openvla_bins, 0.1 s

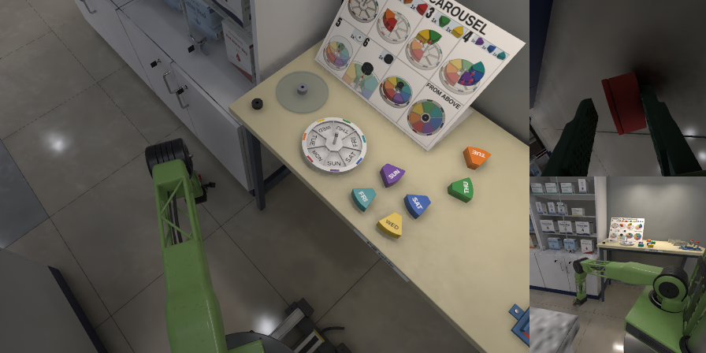R -348 1 1757, -18 -32 93, 22 91 36, 42. Base. Camera 1596, -3 -44 -90

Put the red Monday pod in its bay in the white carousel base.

128 130 126 128 128 128 103 128 128 128
